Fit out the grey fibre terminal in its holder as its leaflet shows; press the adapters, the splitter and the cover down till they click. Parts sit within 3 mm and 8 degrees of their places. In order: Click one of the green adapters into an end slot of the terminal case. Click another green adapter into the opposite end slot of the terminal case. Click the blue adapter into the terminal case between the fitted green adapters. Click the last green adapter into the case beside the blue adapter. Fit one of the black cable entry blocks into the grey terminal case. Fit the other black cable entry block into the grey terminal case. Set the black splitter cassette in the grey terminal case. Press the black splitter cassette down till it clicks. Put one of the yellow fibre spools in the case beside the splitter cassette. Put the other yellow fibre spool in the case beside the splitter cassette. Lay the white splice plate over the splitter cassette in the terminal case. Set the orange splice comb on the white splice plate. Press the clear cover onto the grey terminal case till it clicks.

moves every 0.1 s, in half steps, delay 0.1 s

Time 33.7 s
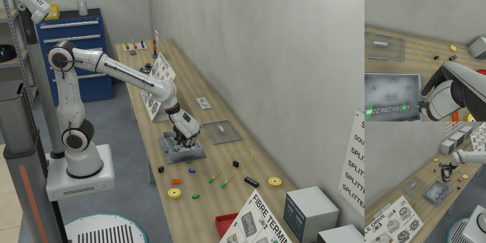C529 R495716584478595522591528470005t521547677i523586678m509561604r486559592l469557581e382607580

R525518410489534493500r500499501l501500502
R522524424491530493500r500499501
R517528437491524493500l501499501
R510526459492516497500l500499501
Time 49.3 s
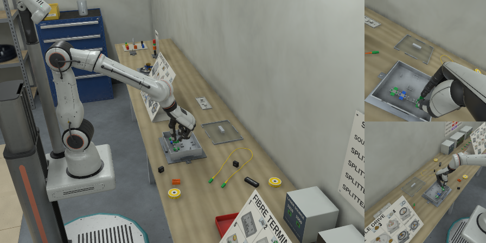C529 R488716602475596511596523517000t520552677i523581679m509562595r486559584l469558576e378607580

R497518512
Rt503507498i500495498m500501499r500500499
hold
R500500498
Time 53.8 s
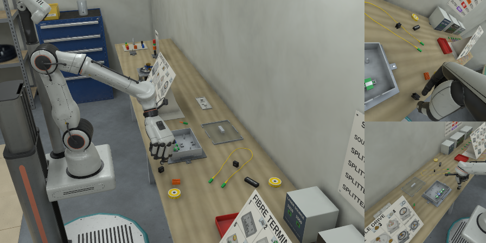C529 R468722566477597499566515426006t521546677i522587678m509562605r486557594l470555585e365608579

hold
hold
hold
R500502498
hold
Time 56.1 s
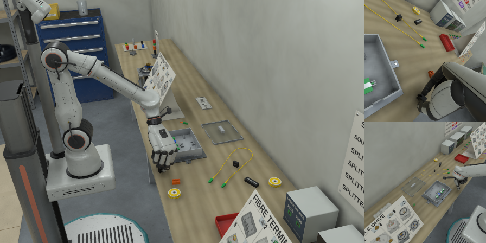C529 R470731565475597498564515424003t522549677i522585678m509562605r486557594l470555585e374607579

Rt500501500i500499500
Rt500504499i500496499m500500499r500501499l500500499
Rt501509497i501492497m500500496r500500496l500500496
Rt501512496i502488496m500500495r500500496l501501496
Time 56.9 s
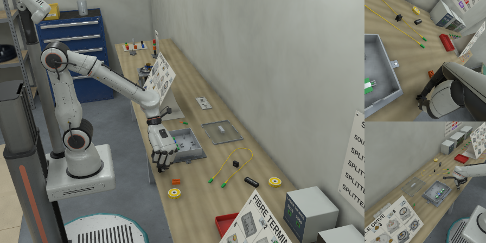C529 R470731565475597498564515424000t522553676i523581678m509562599r486557589l470557580e374607579

Rm500500496r500501496l500501497
Rm500500496r499501496l500501497
R500492498m500500496r499501497l500501497
R500480500m500500496r499501497
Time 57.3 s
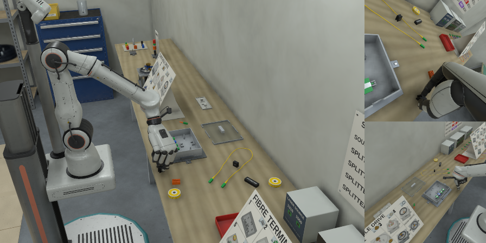C529 R470731565475597498564515424000t522553676i523581678m509563594r486558583l470558575e374607579

R500464504500498500500
R501452510500494500500m500501498r500502499l500501499
R501452524500482500500
R500460542500472502500
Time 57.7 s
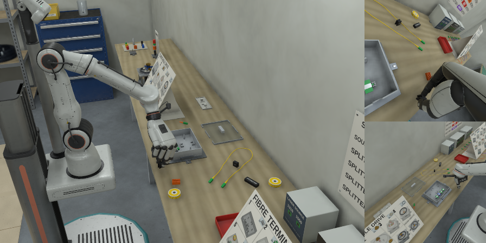C529 R470724566476597497565514426000t522553676i523581678m509563590r486559580l469559573e370608579

R500470556500466502500r500502499
R502478561502464500500
R501484564502464500500
R501488566502464500500
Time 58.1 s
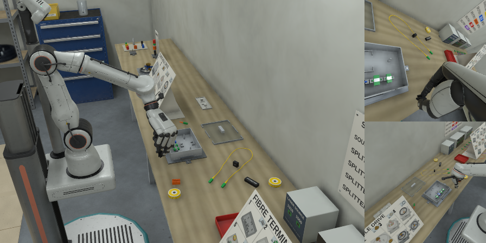C529 R470718575477597491579514441000t522553676i523581678m509564590r486561579l469560572e363609576

R501492568502464502500
R501494568502464502500
R501496566504466500500
R501498566504464500500
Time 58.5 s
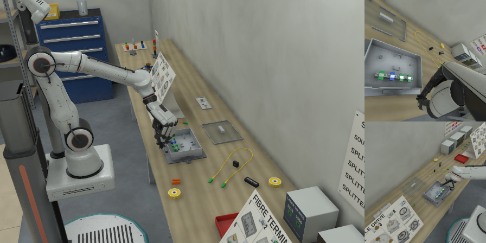C529 R470715592480596483593514467000t522553676i523581678m509564590r486561579l469560572e362609573

R501498566504464500500
R501498566504464500500
R501498568504464500500
R501500564502466500500
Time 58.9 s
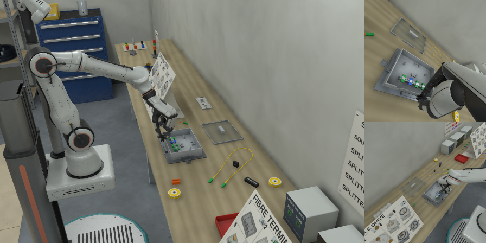C529 R471714606485597479599514494000t522553676i523581678m509564590r486561579l469560572e363609571

R500500560502468500500
R501502552504472500500
R500512534504482500500
R500520516
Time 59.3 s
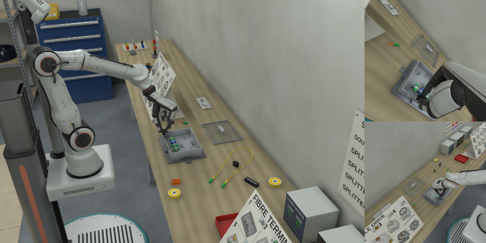C529 R471714618490596475598515516000t522553676i523581678m509564590r486561579l469560572e366609571

R500514504
R500504500
R500500500502500500500
hold
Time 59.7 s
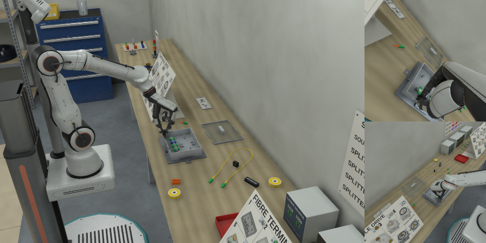C529 R471717622491597476597515521000t522553676i523581678m509564590r486561579l469560572e368608572

hold
R496502498503500494500
R494504499505502488500
R492504499505502486500
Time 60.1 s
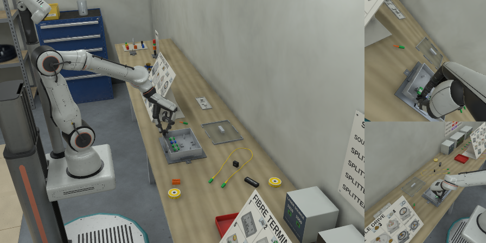C529 R471717622492597477597513522000t522553676i523581678m509564590r486561579l469560572e367608571

R494506499503502488500
R498510500
R500512500
R502510498
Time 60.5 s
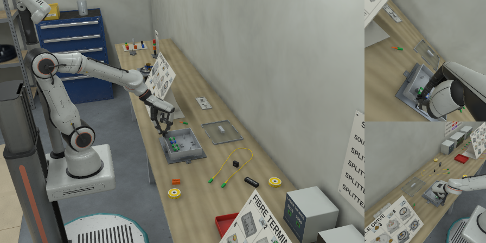C529 R470719622499598480598505520000t522553676i523581678m509564590r486561579l469560572e364609568

R500510496
R500516498
R500520500
R498522500
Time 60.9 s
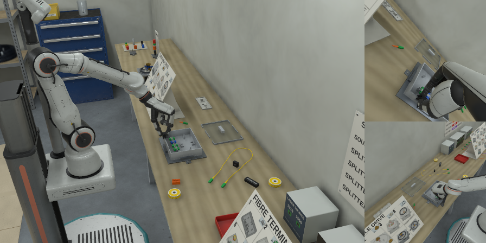C529 R471721622499598479598505520000t522553676i523581678m509564590r486561579l469560572e366609570

R498518498
R500510498
hold
hold
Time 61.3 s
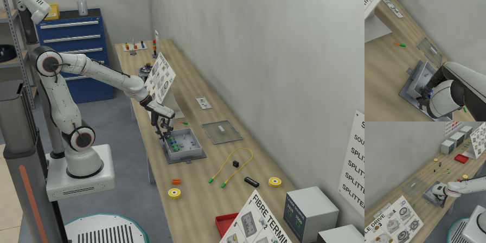C529 R470726622499598479598505520000t522553676i523581678m509564590r486561579l469560572e368608571

hold
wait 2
R502498498
hold
hold
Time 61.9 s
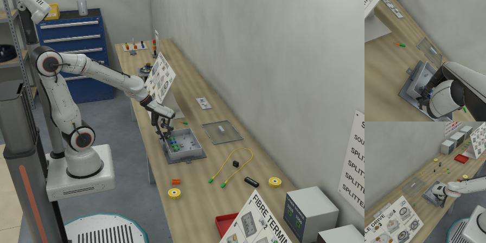C529 R471726622499598479598505520000t522553676i523581678m509564590r486561579l469560572e368608571

hold
R500498500t501506498i501494498
Rt500501500i500499500
R500496500t500499500i500501500
R500494498t500498500i500502500
R500486498t500498500i500502500
R504476496500498500500t500498500i499503500
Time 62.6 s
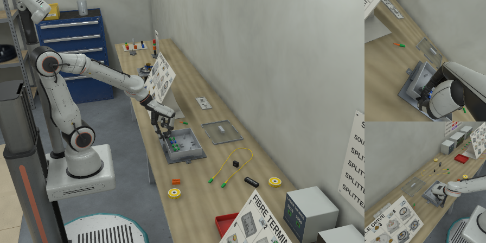C529 R471725622499598479598505521002t521550676i523583678m509564590r486561579l469560572e367609571

R526466485502494502500t500498500m500499502r500499502l500499502
R551462471504490504500t500498500m500501505l500500504
R576470462506488505500t500498500m500499506r500497508l501498504
R591482459508486505500m500496507r500498505l501497507
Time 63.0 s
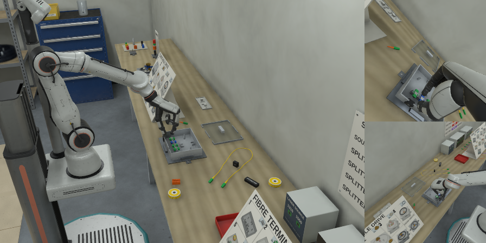C529 R479717618498598481596507526006t521548676i522586678m509564593r486560582l468559575e366609572

R599492458508484505500m499499509r500496506l501498505
R599496458506484503500m499500507r500497505l500501504
R601496456506486503500m500502505l501500502
R601498458506486503500m500500503r500500503l500500502
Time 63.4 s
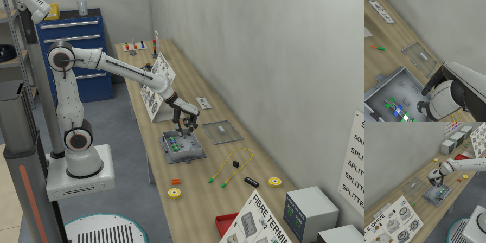C529 R497716611496599485593509536006t521547676i522586678m509561602r486556589l469557581e380607580

R599500456506484503500m500500502r500501502
R595500454506484503500l500499502
R592500449506484503500r500501502
R588500443506484505500l501499501
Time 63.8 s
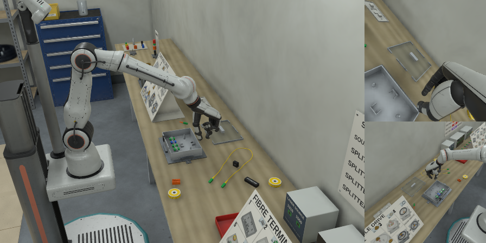C529 R522715600493599489586511549006t521547676i522586678m509562605r486556593l469556584e402610582

R581500434506486505500
R574500425506486505500
R565504416506484505500
R561510414506484505500
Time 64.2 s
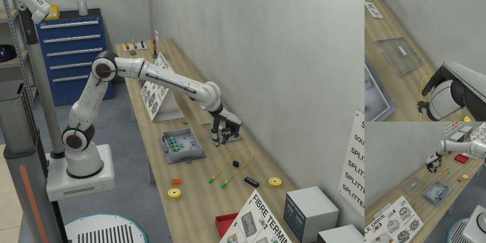C529 R537715587490599492580513558006t521547676i522586678m509562605r486557594l470556584e422618577

R556520423504486504500
R551528437502488504500
R536526460502492504500
R522518482502496502500
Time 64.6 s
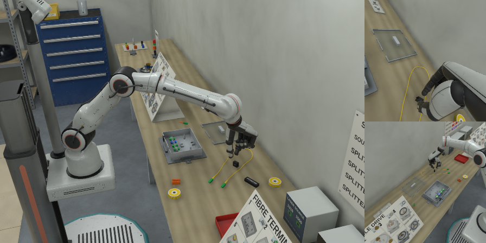C529 R551721569485599494572515568006t521547676i522586678m509562605r486557594l470556584e440631568

R509508493
hold
hold
hold
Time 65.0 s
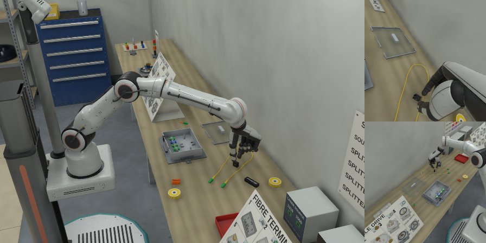C529 R553722568485599494571515569006t521547676i522586678m509562605r486557594l470556584e444636567

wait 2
R498498502
hold
R496498502
hold
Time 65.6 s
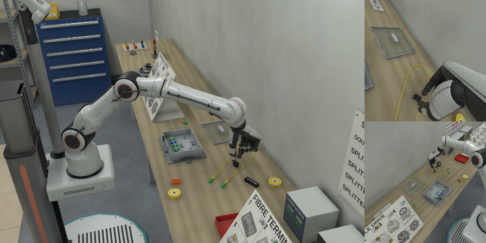C529 R553722568485599494571515569006t521547676i522586678m509562605r486557594l470556584e444635567

hold
hold
R499508508
R499522514
R499532512
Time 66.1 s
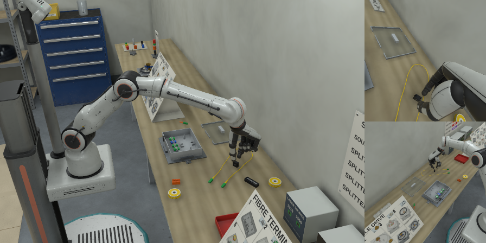C529 R553723569485599494571515569006t521547676i522586678m509562605r486557594l470556584e444635567

R497532506
R498524502
R498514500
R498506500
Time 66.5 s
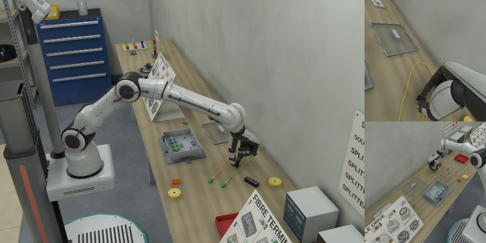C529 R553729570485599494571515569006t521547676i522586678m509562605r486557594l470556584e445636567

hold
hold
hold
Rt500505500i501494500
hold
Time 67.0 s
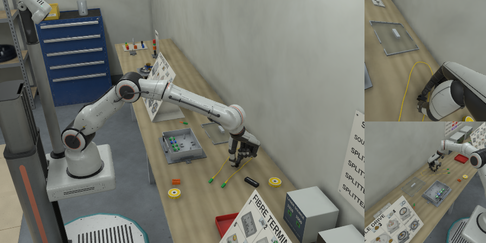C529 R553731570485599494571515569006t521547676i522586678m509562605r486557594l470556584e445637567

Ri501494500
Rt500501500i500498499
Rt501505498i501494497m500500499r500501498l500500499
Rt501510497i501490497m500499495r500500496l501500496
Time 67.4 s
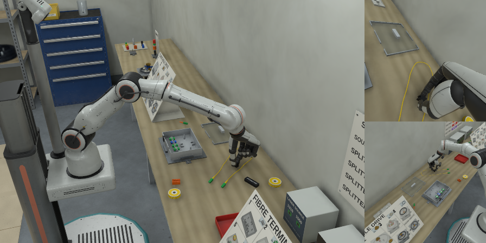C529 R553731570485599494571515569000t521550677i523582679m509562605r486557594l470556584e445637567

Rt501512496i502488496r500500496
Rm500500495r500500496l501501496
Rt501512497i502488496m500500495r499500496l501501496
Rr499500496
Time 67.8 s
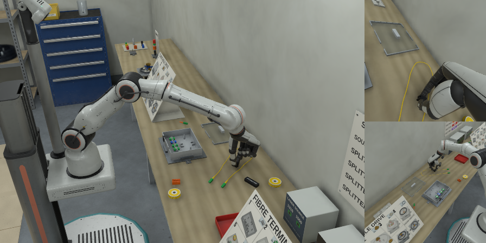C529 R553731570485599494571515569000t521552676i523580678m509561600r486557589l470556580e445637567

Rm500500496r500501496l500501497
Rm500500496r500501496l500501497
hold
R498494500m500500496r499501497l500501497
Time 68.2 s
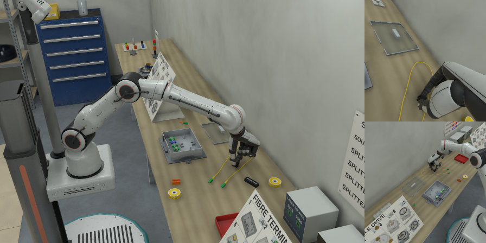C529 R553731570485599494571515569000t521552676i523580678m509562594r486557584l470558576e445637567

R498484500
R496468502500502500500m500501497r500502498l500501498
R492452503
R473446509500506500500m500502498r500502499
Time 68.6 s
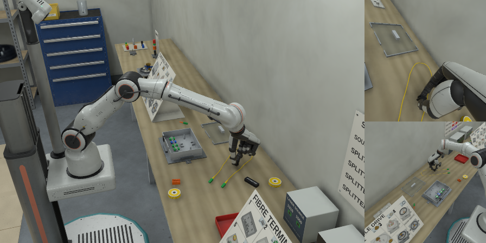C529 R553728570485599494571515569000t521552676i523580678m509562591r486558581l469559573e444636568

R442448518500514500500
R417458527498518500500r499502499
R404470530498518500500
R402482532500518502500
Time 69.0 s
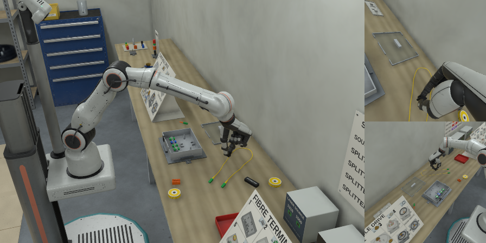C529 R542717574485599495577515562000t521552676i523580678m509564589r486560580l469559572e431623571

R400488532500520502500
R396492531500520502500
R398492532500518502500
R398494532500518502500
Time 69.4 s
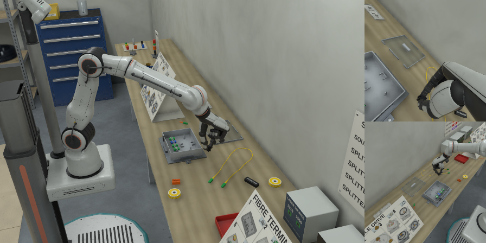C529 R523715580485599497585514551000t521552676i523580678m509564589r485561580l469559572e408612576

R398496532500518502500
R400496532500518504500
R400496532500520504500
R405496528500518502500
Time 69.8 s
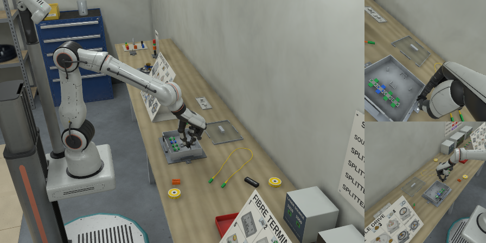C529 R498714588485599500592514536000t521552676i523580678m509564589r485561580l469559572e384607580

R411496527500516502500
R436504519500512504500
R465516512
R487516505
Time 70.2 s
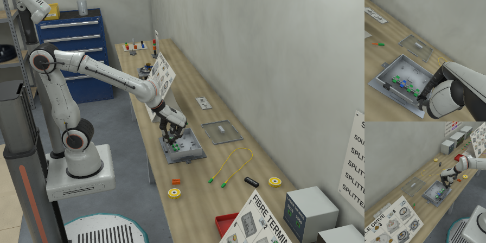C529 R479714594486599502596514524000t521552676i523580678m509564589r485561580l469559572e362609580

R498508500502500502500
R500500498
hold
hold
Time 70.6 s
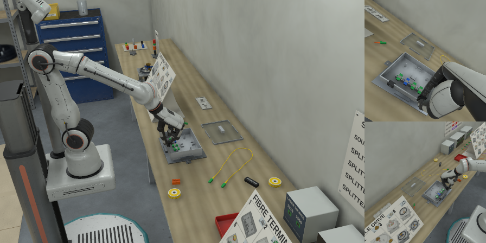C529 R478717595484599502596515524000t521552676i523580678m509564589r485561580l469559572e362609580

hold
hold
R502500500t503511497
hold
hold
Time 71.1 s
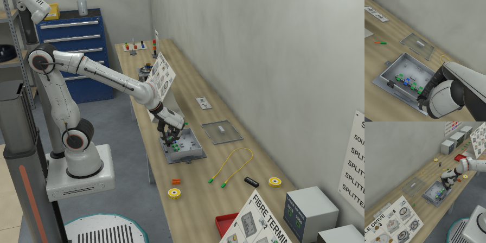C529 R478717595484599502596515524000t522552676i523580678m509564589r485561580l469559572e363609580

R500500498
hold
hold
R498502500501502494500
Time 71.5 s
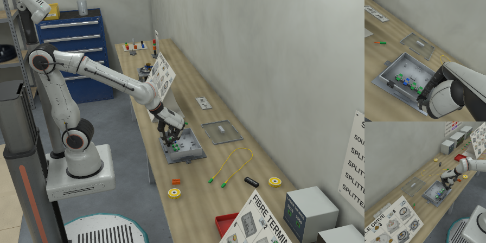C529 R478717594484599502596515524000t522552676i523580678m509564589r485561580l469559572e363609580

R496504498503502488500
R494506495503502488500
R494510495503502490500
R496512498503502492500
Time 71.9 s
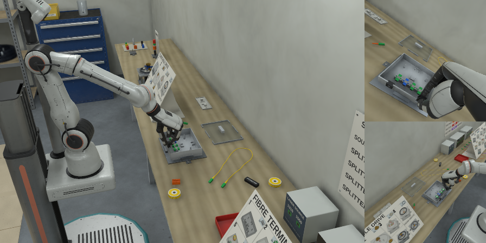C529 R478718594491600504597508522000t522552676i523580678m509564589r485561580l469559572e359610580

R500510498
R502510498
R500512498
R498516498
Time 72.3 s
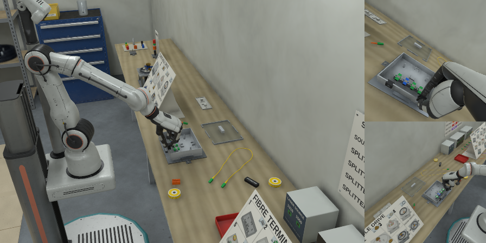C529 R478721594494600505597505522000t522552676i523580678m509564589r485561580l469559572e358610581

R500520500
R500522500t501511496
R500518500
R500510498
